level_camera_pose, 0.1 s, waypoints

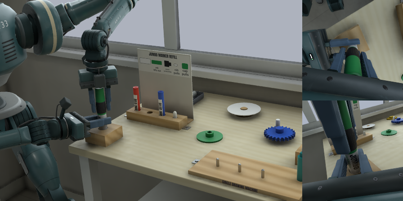R -187 606 1423, 85 9 52, 53 -1 -85, 25. L -193 564 1420, -1 100 -1, 97 1 24, 35. Base. Camera 1433, -3 36 93, 100 7 0
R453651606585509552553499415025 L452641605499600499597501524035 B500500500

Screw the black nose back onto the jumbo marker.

R453651606585509552553498415000 L452641605499600500597501522038
